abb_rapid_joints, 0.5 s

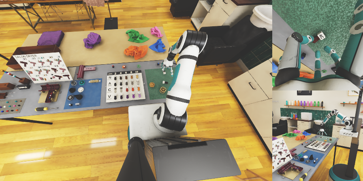R joints 21 55 84 1 41 -115, 629 -212 866, 0 0 -100, -6 100 0, 43, tips 0 -31 146, 111 -36 130, 17 23 146, -17 23 147, -111 -36 130. Torso joints 763. Base. Camera 4 180 1688, 42 -4 -90, -10 -100 0
MoveAbsJ [20.7,55.2,84.1,0.5,40.6,-114.8], vmax, fine, tool0;
g_MoveTo 42.9;
Set_thumb [0.0,-30.9,146.2];
Set_index [111.0,-36.3,129.6];
Set_middle [16.9,23.3,146.3];
Set_ring [-16.6,23.4,146.5];
Set_little [-111.5,-36.3,129.5];
Set_torso [763.5];
Set_base [0.0,0.0,0.0];

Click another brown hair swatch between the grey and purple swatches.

MoveAbsJ [21.2,58.5,85.0,0.6,36.5,-115.4], vmax, fine, tool0;
g_MoveTo 42.6;
Set_thumb [0.0,-31.0,146.3];
Set_index [111.6,-36.6,129.0];
Set_middle [17.0,23.6,146.2];
Set_ring [-16.7,23.3,146.7];
Set_little [-111.2,-36.1,129.5];
Set_base [0.0,0.1,0.0];
